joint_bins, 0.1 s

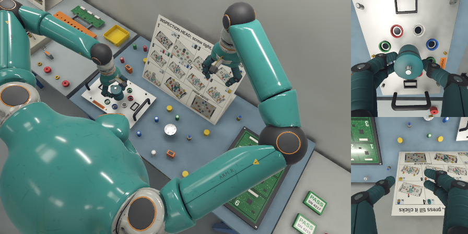R joints 107 55 -70 87 107 -102 -35, 476 -150 297, 0 0 -100, -4 100 0, 52, tips 0 -35 146, 12 34 147, -12 34 147. L joints 83 76 -83 135 -95 75 -107, 313 222 66, 0 0 -100, -100 6 0, 40, tips 0 29 145, 12 -29 147, -12 -29 147. Torso joints 486. Base. Camera 36 -278 897, 36 24 -90, 59 -81 2

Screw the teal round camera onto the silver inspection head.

118 130 127 129 121 134 113 64 128 131 128 128 124 128 128 124 128 128 129 128 129 128 128 128 89 128 130 128 128 127 128 128 127 128 128 128 128 128
